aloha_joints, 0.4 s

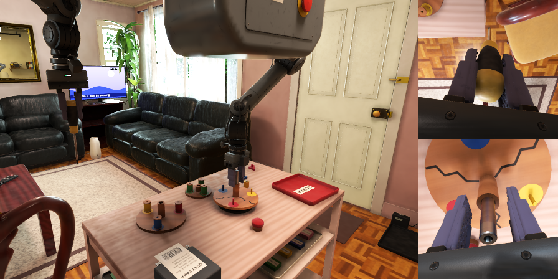R joints 49 57 -108 108 -42 -35 -52, 249 -290 902, 0 0 -100, 0 -100 0, 43. L joints 109 43 -118 116 -70 5 149, 430 219 1203, 0 0 -100, 21 98 1, 27. Torso joints 748. Base. Camera -352 436 1330, 70 -67 -27, -69 -72 1
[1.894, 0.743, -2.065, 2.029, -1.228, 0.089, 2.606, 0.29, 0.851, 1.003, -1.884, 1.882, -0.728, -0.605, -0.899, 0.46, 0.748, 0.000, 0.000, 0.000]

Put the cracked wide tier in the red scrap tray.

[1.895, 0.744, -2.065, 2.030, -1.229, 0.089, 2.606, 0.19, 0.820, 0.974, -1.893, 1.829, -0.672, -0.605, -0.935, 0.18, 0.748, 0.000, 0.000, 0.000]
